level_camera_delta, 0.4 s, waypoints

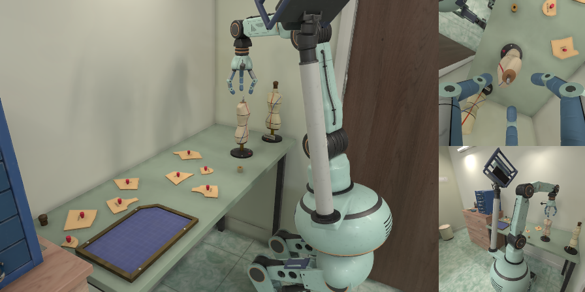R 98 327 1407, 2 100 -1, -85 2 53, 68, tips 0 -42 146, 37 21 146, -36 21 146. Base. Camera 631, 0 39 92, 100 0 0

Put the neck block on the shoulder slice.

R480503432500494501482t500509500i491495500m509495500 B500500500
